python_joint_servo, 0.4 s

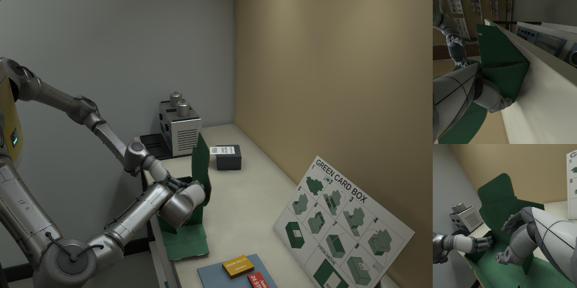R joints 27 47 -44 106 86 -24 28, 601 -88 964, -17 84 -51, 96 27 12, 52, tips 13 17 134, 25 85 135, 7 85 135, -12 85 131. L joints 36 46 -76 90 -38 -13 30, 638 110 854, 81 0 -59, 1 100 1, 10, tips 17 -40 134, 25 -67 134, 7 -66 135, -11 -65 131. Torso joints 839. Base. Camera 376 -1119 1651, 29 85 -43, 95 -32 -1
right.servo_j([0.472, 0.827, -0.772, 1.843, 1.510, -0.416, 0.493])
right.gripper.move(0.052)
right.move_thumb(0.013, 0.017, 0.134)
right.move_index(0.025, 0.085, 0.135)
right.move_middle(0.007, 0.085, 0.135)
right.move_ring(-0.012, 0.085, 0.131)
left.servo_j([0.624, 0.794, -1.333, 1.563, -0.663, -0.227, 0.527])
left.gripper.move(0.010)
left.move_thumb(0.017, -0.040, 0.134)
left.move_index(0.025, -0.067, 0.134)
left.move_middle(0.007, -0.066, 0.135)
left.move_ring(-0.011, -0.065, 0.131)
torso.move(0.839)
base.move(0.000, 0.000, 0.000)

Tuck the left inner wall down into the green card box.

right.servo_j([0.387, 0.779, -0.716, 1.817, 1.592, -0.323, 0.497])
right.move_index(0.025, 0.084, 0.136)
right.move_ring(-0.011, 0.086, 0.131)
left.servo_j([0.592, 0.784, -1.287, 1.551, -0.700, -0.195, 0.519])
left.gripper.move(0.000)
left.move_thumb(0.017, -0.049, 0.132)
left.move_index(0.024, -0.067, 0.134)
left.move_middle(0.006, -0.064, 0.135)
left.move_ring(-0.011, -0.064, 0.131)
